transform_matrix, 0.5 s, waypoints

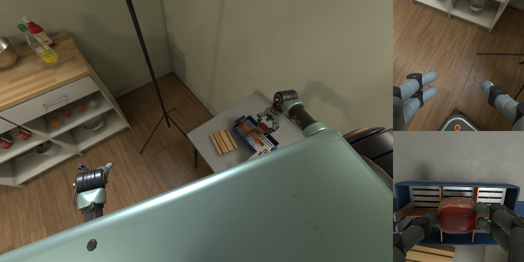R 380 -534 117, -2 0 -100, -94 -33 2, 50, tips 0 -36 145, 12 30 146, -12 32 146. L 401 327 169, 41 29 -87, 58 -82 0, 59, tips 0 39 145, 12 -37 147, -12 -38 147. Base. Camera 113 -23 877, 43 -16 -89, -35 -94 0
right matrix: 0.335 -0.942 -0.015 0.380 -0.942 -0.335 -0.005 -0.534 -0.001 0.016 -1.000 0.117; gripper: 0.050; thumb: 0.000 -0.036 0.145; index: 0.012 0.030 0.146; middle: -0.012 0.032 0.146
left matrix: 0.709 0.577 0.405 0.401 0.499 -0.817 0.289 0.327 0.498 -0.003 -0.867 0.169; gripper: 0.059; thumb: 0.000 0.039 0.145; index: 0.012 -0.037 0.147; middle: -0.012 -0.038 0.147
base: 0.000 0.000 0.000

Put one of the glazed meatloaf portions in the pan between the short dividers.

right matrix: 0.332 -0.943 -0.011 0.381 -0.943 -0.332 -0.008 -0.532 0.004 0.013 -1.000 0.107; gripper: 0.035; thumb: 0.000 -0.031 0.144; index: 0.012 0.029 0.146; middle: -0.012 0.028 0.146
left matrix: 0.709 0.576 0.406 0.400 0.499 -0.817 0.289 0.327 0.499 -0.002 -0.867 0.169; thumb: 0.000 0.040 0.145; index: 0.012 -0.037 0.146; middle: -0.012 -0.037 0.146
base: 0.000 0.000 0.001
